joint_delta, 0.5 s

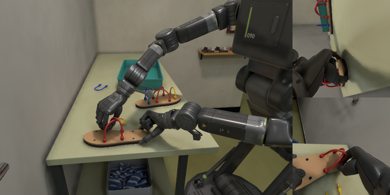R joints 66 19 -89 64 37 -36 35, 635 -62 40, 21 -8 -97, 85 51 14, 3, tips 16 40 124, 21 58 125, 4 57 126, -13 51 122, -27 53 109. L joints 34 23 -60 84 49 -27 -74, 521 -12 12, 76 -13 -64, 17 99 0, 38, tips 15 -12 125, 15 -85 126, 7 -45 62, -10 -43 56, -22 -41 51. Torso joints 377. Base. Camera 687 567 454, -28 -86 -42, -95 30 1

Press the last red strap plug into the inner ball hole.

R504522507488619544454497t501516494i499491497m501492497r500500500l500500500 L500500499499501501499485t502481498i501520498m500500500r500500500l501500500 B500500500
